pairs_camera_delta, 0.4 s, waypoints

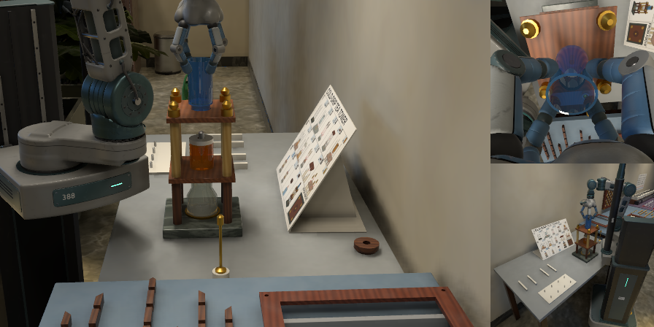R -104 -228 1564, -1 94 35, 68 26 -69, 51, tips 0 -35 157, 35 0 157, 0 35 157, -36 0 157. Base. Camera 1459, 0 -94 -35

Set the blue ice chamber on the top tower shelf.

position x=+0 y=+9 z=+4 rotation rx=+0.1 ry=+0.0 rz=+0.0 grip=-15 thumb thumb_x=+0 thumb_y=+12 thumb_z=-4 index index_x=-19 index_y=+1 index_z=-7 middle middle_x=+0 middle_y=-19 middle_z=-7 ring ring_x=+19 ring_y=+1 ring_z=-7 | base forward=+0 left=+0 turn_left=+0.0
